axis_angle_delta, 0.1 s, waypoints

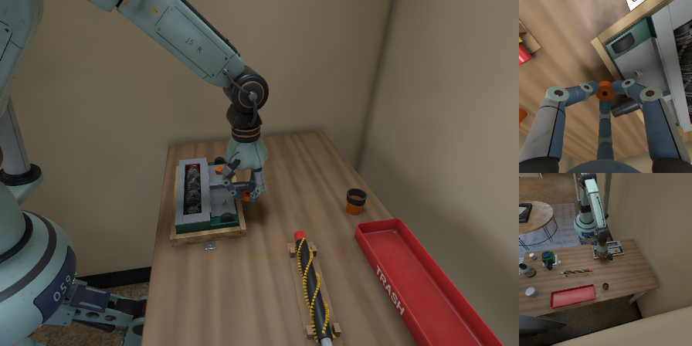R 448 131 78, -1 0 -100, -59 81 1, 21, tips 0 -19 146, 16 9 146, -16 8 146. Base. Camera 455 -423 517, 3 82 -57, 100 -4 -1

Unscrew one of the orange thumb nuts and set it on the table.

position: 2.9 -0.3 -2.0; rotation: -0.01 0.00 -1.00 37.0; gripper: 0.6; thumb: -0.1 1.8 -0.9; index: -1.8 -1.3 -1.1; middle: 2.0 -1.3 -1.2
base: 0.0 0.0 0.0
